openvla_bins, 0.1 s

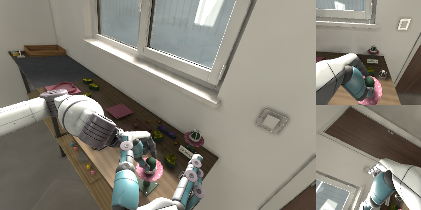R 6 94 290, 19 -56 81, 95 32 0, 119, tips 21 -14 152, 30 130 154, 6 130 155. L -31 219 585, 37 89 28, -41 42 -81, 21, tips 21 -30 153, 22 -87 155, 9 -55 86. Base. Camera 658, 15 -84 -52

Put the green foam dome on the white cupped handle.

128 128 128 128 128 128 255 128 128 128 128 128 128 128 128 128 127 130 129 128 128 128 11 128 128 128 128 128 128 128 128 128 128 128 128
